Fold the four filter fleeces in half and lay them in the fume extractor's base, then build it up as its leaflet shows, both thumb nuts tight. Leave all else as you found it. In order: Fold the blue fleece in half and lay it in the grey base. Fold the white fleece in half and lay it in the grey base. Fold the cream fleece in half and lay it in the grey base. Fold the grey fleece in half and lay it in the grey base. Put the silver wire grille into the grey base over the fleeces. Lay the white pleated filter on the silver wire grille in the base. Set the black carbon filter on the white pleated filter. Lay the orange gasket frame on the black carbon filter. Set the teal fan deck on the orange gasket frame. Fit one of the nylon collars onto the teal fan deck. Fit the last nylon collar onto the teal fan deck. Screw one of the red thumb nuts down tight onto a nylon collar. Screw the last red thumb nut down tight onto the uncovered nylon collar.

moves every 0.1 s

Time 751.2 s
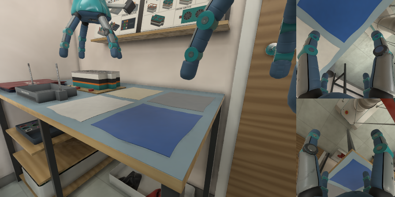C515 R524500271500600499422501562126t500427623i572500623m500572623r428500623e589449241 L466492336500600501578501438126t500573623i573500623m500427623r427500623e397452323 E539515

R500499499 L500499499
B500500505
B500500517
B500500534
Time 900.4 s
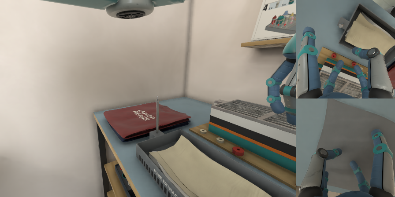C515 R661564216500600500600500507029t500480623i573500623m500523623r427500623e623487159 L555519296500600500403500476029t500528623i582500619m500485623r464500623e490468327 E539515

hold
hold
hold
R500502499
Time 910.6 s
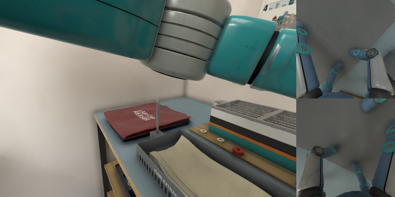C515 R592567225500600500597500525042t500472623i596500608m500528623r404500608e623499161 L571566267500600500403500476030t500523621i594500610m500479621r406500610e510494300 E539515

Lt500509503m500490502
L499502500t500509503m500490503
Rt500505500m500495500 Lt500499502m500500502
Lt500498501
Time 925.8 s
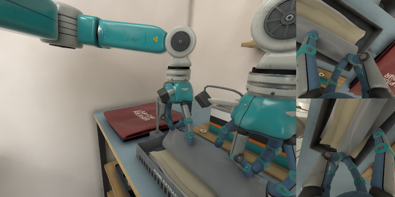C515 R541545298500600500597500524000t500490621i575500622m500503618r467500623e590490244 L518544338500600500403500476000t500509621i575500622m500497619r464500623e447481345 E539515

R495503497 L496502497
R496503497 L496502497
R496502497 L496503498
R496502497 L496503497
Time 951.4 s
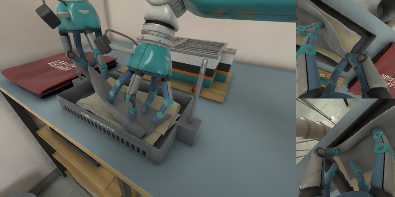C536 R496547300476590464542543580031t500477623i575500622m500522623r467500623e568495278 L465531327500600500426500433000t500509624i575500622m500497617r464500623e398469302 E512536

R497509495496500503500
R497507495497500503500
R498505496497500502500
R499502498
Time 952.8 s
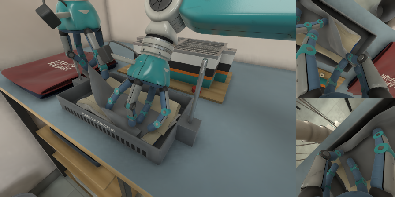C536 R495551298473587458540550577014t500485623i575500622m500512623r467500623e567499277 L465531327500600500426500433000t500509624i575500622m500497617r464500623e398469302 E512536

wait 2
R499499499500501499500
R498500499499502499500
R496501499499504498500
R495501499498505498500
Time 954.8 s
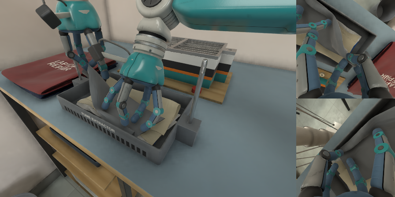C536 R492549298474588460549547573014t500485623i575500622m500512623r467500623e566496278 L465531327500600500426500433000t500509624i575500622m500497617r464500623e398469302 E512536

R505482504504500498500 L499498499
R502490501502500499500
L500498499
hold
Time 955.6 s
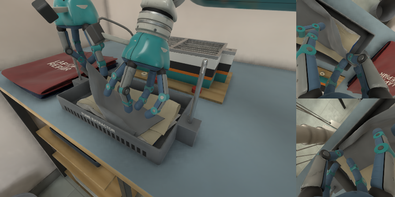C536 R494542299475591467550542576014t500485623i575500622m500512623r467500623e571492279 L465529327500600500426500433000t500509624i575500622m500497617r464500623e397467302 E512536

R506474499512503505500 L501473499
R506472498513503505500 L500471499
R506472498513503505500 L500471499
R507472498513503505500 L500471499
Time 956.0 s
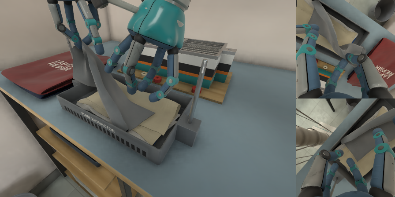C536 R496530299466593487551530581014t500485623i575500622m500512623r467500623e581488279 L465517327500600500426500433000t500509624i575500622m500497617r464500623e397462302 E512536

R507472498513503505500 L500472499
R507473498514503505500 L500472499
R506474498513503505500 L500472499
R506478498512503506500e520493495 L501471499
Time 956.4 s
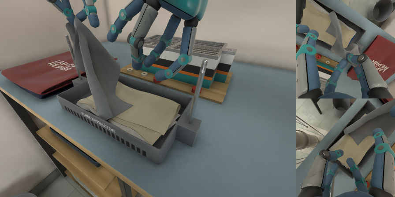C536 R499519299459591507553517583014t500485623i575500622m500512623r467500623e590484278 L465505326500600500426500433000t500509624i575500622m500497617r464500623e397457301 E512536

R507482497512502508500e521496493 L501471500
R507486496511502509500 L500472499
R507489496510501509500 L500472499
R507491496510501509500 L500471499
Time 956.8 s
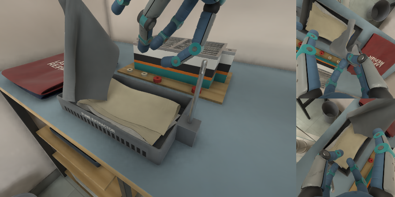C536 R502513298448582523553510584014t500485623i575500622m500512623r467500623e599485274 L465494326500600500426500433000t500509624i575500622m500497617r464500623e399452301 E512536

R507491496511501509500 L501471499
R507490496511501509500 L501472498
R507490495510501509500 L501472498
R507491495510501509500 L500472499e505484497
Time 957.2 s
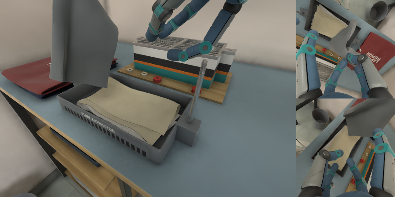C536 R504510297439572534554505584014t500485623i575500622m500512623r467500623e607490269 L465483326500600500426500433000t500509624i575500622m500497617r464500623e400446300 E512536

R506492496510501509500 L500473499
R505493497508501507500 L500478499
R503494498506500505500 L500485499
L500492500
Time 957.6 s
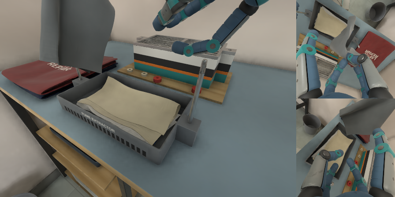C536 R507506296432558544554500584014t500485623i575500622m500512623r467500623e612495264 L466473326500600500426500433000t500509624i575500622m500497617r464500623e402441299 E512536

hold
hold
hold
hold
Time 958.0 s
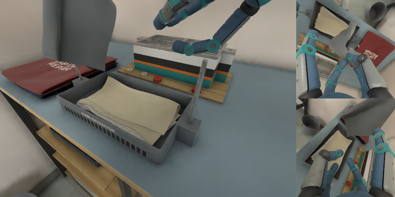C536 R507506296431557544554500584014t500485623i575500622m500512623r467500623e613495263 L466472326500600500426500433000t500509624i575500622m500497617r464500623e403441299 E512536

hold
hold
hold
hold
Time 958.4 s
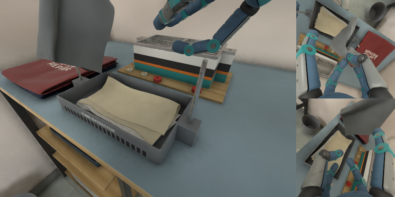C536 R507506296431558544554500584014t500485623i575500622m500512623r467500623e613495263 L466472326500600500426500433000t500509624i575500622m500497617r464500623e403441299 E512536

hold
hold
hold
hold
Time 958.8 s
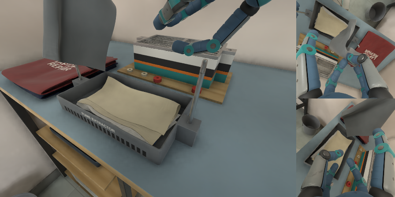C536 R507506296431558544554500584014t500485623i575500622m500512623r467500623e613495263 L466472326500600500426500433000t500509624i575500622m500497617r464500623e403441299 E512536

hold
hold
hold
hold
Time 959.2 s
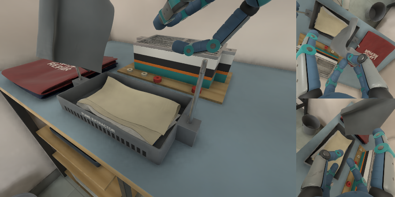C536 R507506296431558544554500584014t500485623i575500622m500512623r467500623e613495263 L466472326500600500426500433000t500509624i575500622m500497617r464500623e403441299 E512536

hold
hold
hold
hold
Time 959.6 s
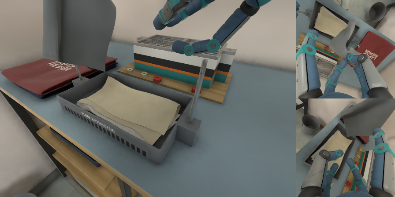C536 R507506296431558544554500584014t500485623i575500622m500512623r467500623e613495263 L466472326500600500426500433000t500509624i575500622m500497617r464500623e403441299 E512536

hold
hold
hold
hold
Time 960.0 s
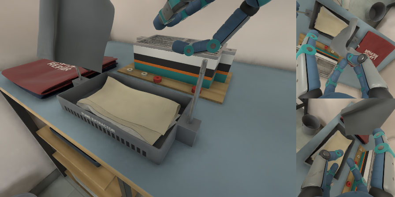C536 R507506296431558544554500584014t500485623i575500622m500512623r467500623e613495263 L466472326500600500426500433000t500509624i575500622m500497617r464500623e403441299 E512536

hold
hold
hold
hold
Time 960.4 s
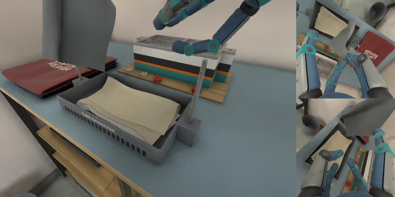C536 R507506296431558544554500584014t500485623i575500622m500512623r467500623e613495263 L466472326500600500426500433000t500509624i575500622m500497617r464500623e403441299 E512536

hold
hold
hold
hold
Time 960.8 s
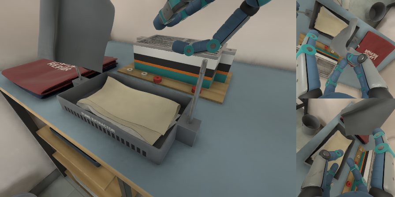C536 R507506296431558544554500584014t500485623i575500622m500512623r467500623e613495263 L466472326500600500426500433000t500509624i575500622m500497617r464500623e403441299 E512536

hold
hold
hold
hold
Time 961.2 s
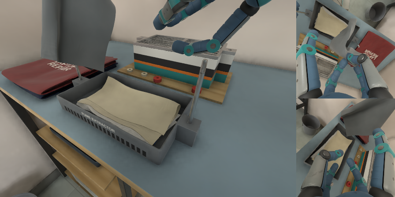C536 R507506296431558544554500584014t500485623i575500622m500512623r467500623e613495263 L466472326500600500426500433000t500509624i575500622m500497617r464500623e403441299 E512536

hold
hold
hold
hold
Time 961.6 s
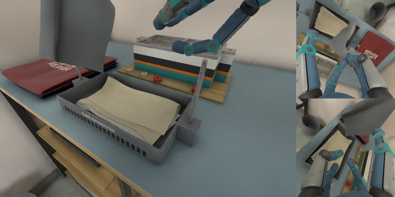C536 R507506296431558544554500584014t500485623i575500622m500512623r467500623e613495263 L466472326500600500426500433000t500509624i575500622m500497617r464500623e403441299 E512536

hold
hold
hold
hold
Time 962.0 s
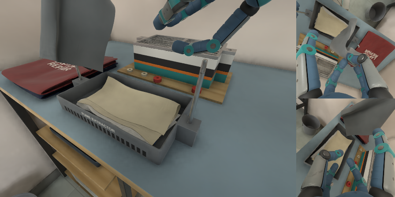C536 R507506296431558544554500584014t500485623i575500622m500512623r467500623e613495263 L466472326500600500426500433000t500509624i575500622m500497617r464500623e403441299 E512536

hold
hold
hold
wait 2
Rt500495500i505500498m500505500
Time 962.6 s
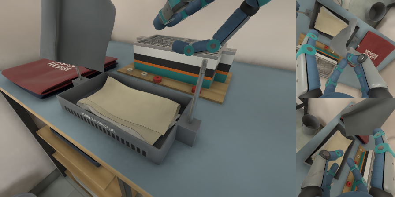C536 R507506296431558544554500584014t500485623i575500622m500512623r467500623e613495263 L466472326500600500426500433000t500509624i575500622m500497617r464500623e403441299 E512536

Rt500490500i513500493
Rt500491500
Ri509500494
Ri507500495
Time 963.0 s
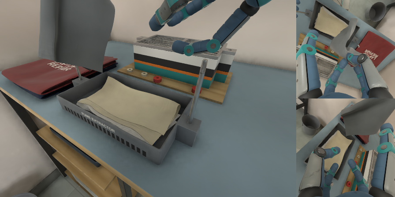C536 R507506296431558544554500584027t500476623i587500616m500516623r467500623e613495263 L466472326500600500426500433000t500509624i575500622m500497617r464500623e403441299 E512536

Ri506500495
hold
hold
Ri501500499
hold
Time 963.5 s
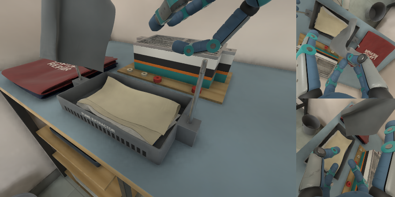C536 R507506296431558544554500584028t500475623i592500611m500517623r467500623e613495263 L466472326500600500426500433000t500509624i575500622m500497617r464500623e403441299 E512536

hold
hold
R495500500500501504500
R489502502500501508500
R482504504499501512500
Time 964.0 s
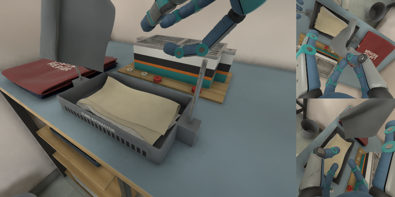C536 R504507297427552545555504584028t500475623i592500611m500517623r467500623e611499263 L466472326500600500426500433000t500509624i575500622m500497617r464500623e403441299 E512536

R478505505499501515500
R475505505499501517500
R475505506499502517500e481535489
R475506505499502516500e479533488
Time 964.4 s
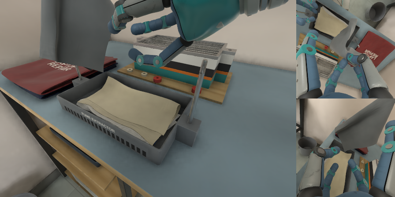C536 R492509300418534545553520582028t500475623i592500611m500517623r467500623e604513259 L466472326500600500426500433000t500509624i575500622m500497617r464500623e403441299 E512536

R476506505500501515500e477531488
R476506504500501512500e476527490
R476506504500501509500
R476506504500501508500
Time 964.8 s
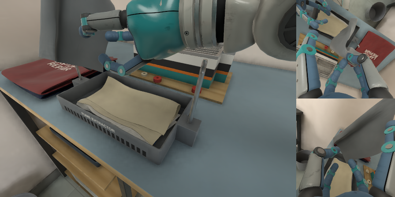C536 R482512302414520546550529581028t500475623i592500611m500517623r467500623e594524255 L466472326500600500426500433000t500509624i575500622m500497617r464500623e403441299 E512536

R476507504499501508500
R476506503499501508500
R477506503500500508500
R482505503500500506500
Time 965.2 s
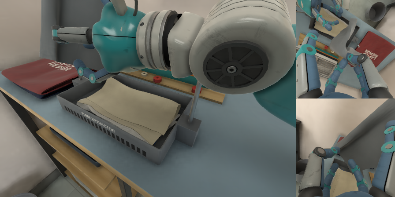C536 R472515304412510547547536581028t500475623i592500611m500517623r467500623e583531252 L466472326500600500426500433000t500509624i575500622m500497617r464500623e403441299 E512536

R487503502500501504500
R493501500
R498499499500500501500
hold
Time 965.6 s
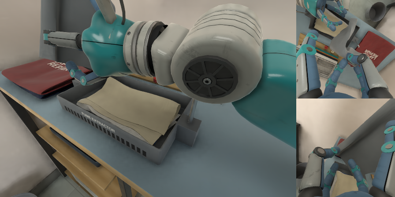C536 R469515304412507547546537580028t500475623i592500611m500517623r467500623e579534250 L466472326500600500426500433000t500509624i575500622m500497617r464500623e403441299 E512536

hold
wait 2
Ri505500495r490500500
Ri506500495r488500500
Rr488500500
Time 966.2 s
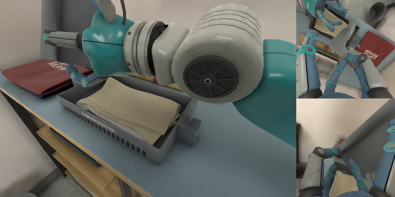C536 R469515304412507547546537580028t500475623i595500609m500517623r461500623e579533250 L466472326500600500426500433000t500509624i575500622m500497617r464500623e403441299 E512536

hold
hold
hold
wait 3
R497499500503500499500
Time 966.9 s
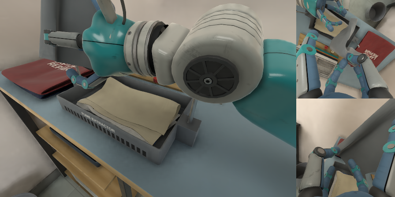C536 R469515304412507547546537580028t500475623i598500606m500517623r454500623e579533250 L466472326500600500426500433000t500509624i575500622m500497617r464500623e403441299 E512536

R495499500507501498500
R492500501510501498500
R490500501513501497500
R490500501514501497500
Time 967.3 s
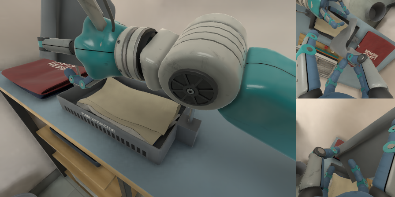C536 R466516305413503549548524584028t500475623i598500606m500517623r454500623e576534250 L466472326500600500426500433000t500509624i575500622m500497617r464500623e403441299 E512536

R490500501513501497500
R491500502509501498500
R492499503
R493498503
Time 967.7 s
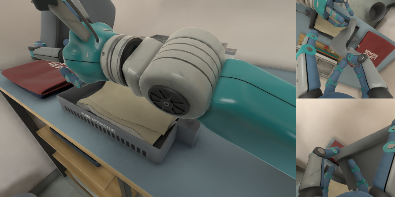C536 R462516306414499550550511586028t500475623i598500606m500517623r454500623e572535249 L466472326500600500426500433000t500509624i575500622m500497617r464500623e403441299 E512536

R494498503e496496505
R495498502
R496499501
hold
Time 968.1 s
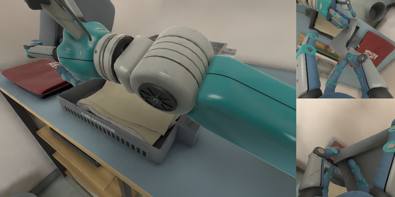C536 R460516307414499550550512586028t500475623i598500606m500517623r454500623e570534251 L466473326500600500426500433000t500509624i575500622m500497617r464500623e403441299 E512536

R499499500
hold
hold
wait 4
R501498499 L500499499501498500500
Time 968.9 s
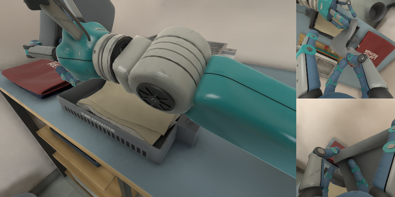C536 R460516308414499550550512586028t500475623i598500606m500517623r454500623e570534251 L466473326500600500426500433000t500509624i575500622m500497617r464500623e403441299 E512536

R502498499 L500499499501496500500
R503499499 L499498499500493500500
R504499498 L499498499500491500500
R504499498 L500498499500490500500
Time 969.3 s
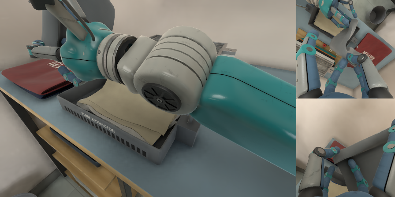C536 R461516307414499550550512586028t500475623i598500606m500517623r454500623e571534250 L466472326500600500434500425000t500509624i575500622m500497617r464500623e402441299 E512536

R504499498 L500499499500490500500
R504499499 L500499499500490500500
R504499499 L499499499500490500500
R504499499 L499498499500490500500
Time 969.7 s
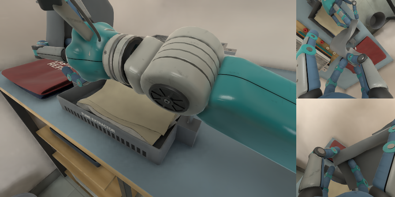C536 R463516307414499550550512586028t500475623i598500606m500517623r454500623e573534250 L466473326500600500445500417000t500509624i575500622m500497617r464500623e402441299 E512536

R504499499 L500498499500490500500
R504498500 L500498499500490500500
R505498500 L500499499500490500500
R505498500 L499499499500490500500
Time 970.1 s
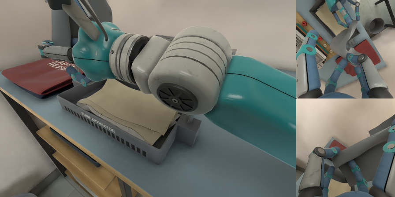C536 R465516307414499550550512586028t500475623i598500606m500517623r454500623e574534250 L466473326500600500460500408000t500509624i575500622m500497617r464500623e402440299 E512536

R504499500 L500499499500490500500
R504499500 L500498499500490500500
R504499500 L500498499500490500500
R503498500 L500498499500492500500
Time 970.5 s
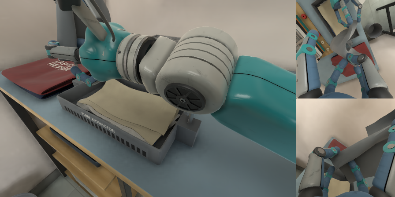C536 R467516308414499550550512586028t500475623i598500606m500517623r454500623e576534250 L465472326500600500474500403000t500509624i575500622m500497617r464500623e402440298 E512536

R502498500 L500499499500494500500
hold
hold
hold
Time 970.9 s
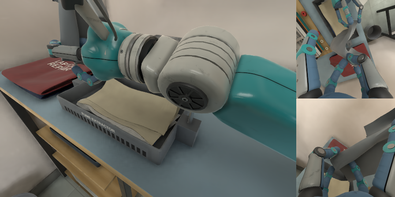C536 R467516308414499550550512586028t500475623i598500606m500517623r454500623e577533250 L466473326500600500478500403000t500509624i575500622m500497617r464500623e402440298 E512536

Rt500508502m500491498
Rt500511501m500490497
Rt500512500m500490497
Rt500516496m500490496
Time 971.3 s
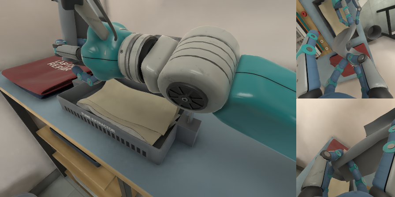C536 R467516308414499550550512586008t500486624i598500606m500508621r454500623e577533250 L466473326500600500477500403000t500509624i575500622m500497617r464500623e402440298 E512536

Rt500516494m500490496
Rm500491496
hold
Rm500493496
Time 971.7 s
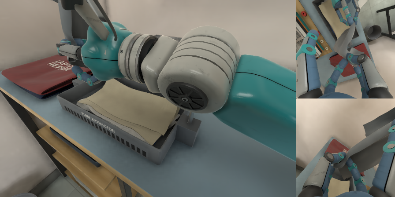C536 R467516308414499550550512586000t500492623i598500606m500505620r454500623e577533250 L466473326500600500477500403000t500509624i575500622m500497617r464500623e402440298 E512536

hold
hold
hold
hold
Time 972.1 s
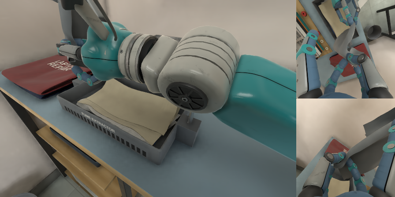C536 R467516308414499550550512586000t500492623i598500606m500505620r454500623e577533250 L466473326500600500477500403000t500509624i575500622m500497617r464500623e402440298 E512536

hold
hold
hold
hold
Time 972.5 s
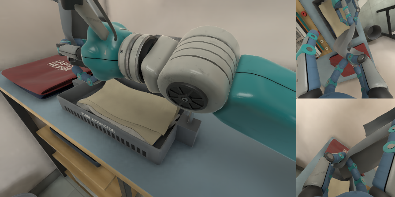C536 R467516308414499550550512586000t500492623i598500606m500505620r454500623e577533250 L466473326500600500477500403000t500509624i575500622m500497617r464500623e402440298 E512536

hold
hold
hold
hold
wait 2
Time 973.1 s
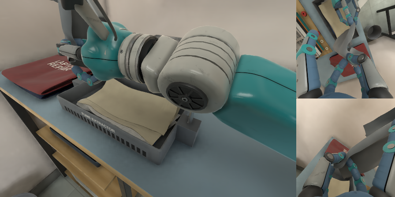C536 R467516308414499550550512586000t500492623i598500606m500505620r454500623e577533250 L466473326500600500477500403000t500509624i575500622m500497617r464500623e402440298 E512536

R503497497498500498500 L499498499500501500500
R507495495496501495500 L499498498500502500500
R511492492494501491500 L499499497500504500500
R513491490492501489500 L498499496500505500500
